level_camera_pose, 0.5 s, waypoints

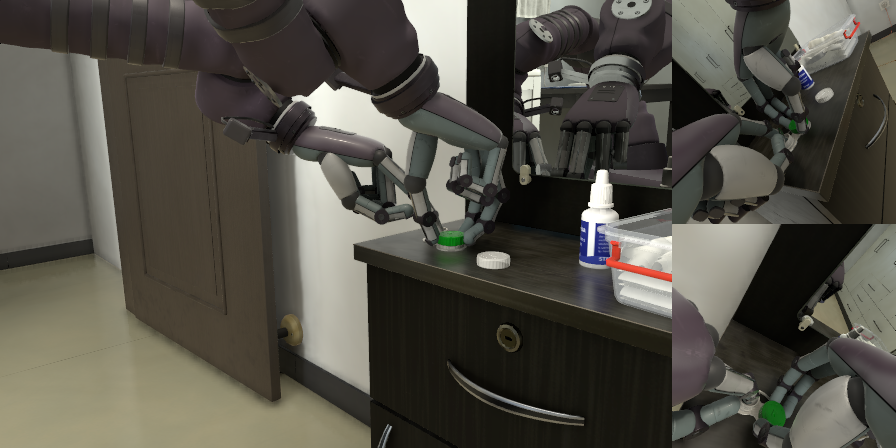R 114 150 619, 3 100 4, 92 -4 40, 17, tips 27 28 139, 23 63 141, 5 57 140, -9 36 58, -23 35 52. L 40 173 683, 27 96 -6, -94 28 17, 0, tips 35 -88 105, 31 -114 141, 5 -31 67, -9 -29 61, -21 -31 56. Camera 789, -1 21 98, 100 4 0
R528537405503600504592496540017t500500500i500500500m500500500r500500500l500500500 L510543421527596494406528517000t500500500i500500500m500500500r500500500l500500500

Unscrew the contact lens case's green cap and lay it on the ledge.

R527537405502600504582496557000t489549472i495464482m500475486 L508550421519598496403519517000i493517504
